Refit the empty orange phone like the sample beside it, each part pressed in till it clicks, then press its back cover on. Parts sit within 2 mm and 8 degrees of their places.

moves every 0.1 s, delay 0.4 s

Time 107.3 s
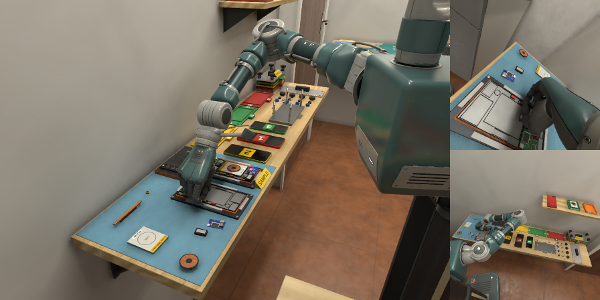C529 R484631417500600500456500410000t517539606i519551607m506544568r490541561l479540555e533546500

R502498498
R499500498
R497503498
R501504499
R505505499
R505512500t501506497i501495497
R501519501t503516490i503487491
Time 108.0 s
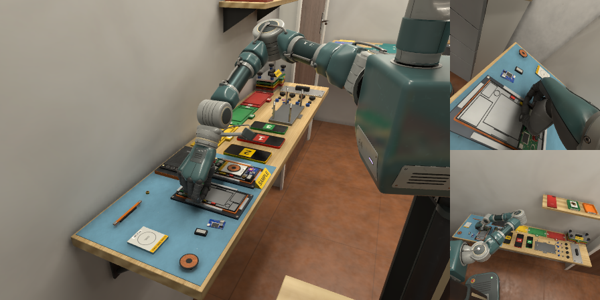C529 R483631417500600500456500410000t517539606i519551607m506544568r490541561l479540555e533546500

R501519502t504524483i505480485m500500498r500501499l500501499
Rt504526483i504479486m500500497r500501498l500501498
R501517503r500501497
Rm500500497l500501498
Rr500501498l500501498
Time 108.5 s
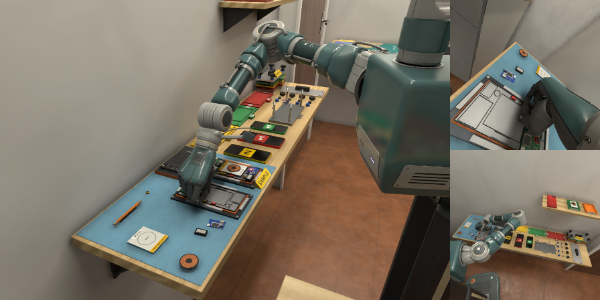C529 R483632416499600499456498410000t518539604i520550603m506544568r490541560l479540555e532547500

R502516503
R501507503
R501498502e500495499
R501497500i505479484m500501499r500501499
R502500497t504524482i505478482
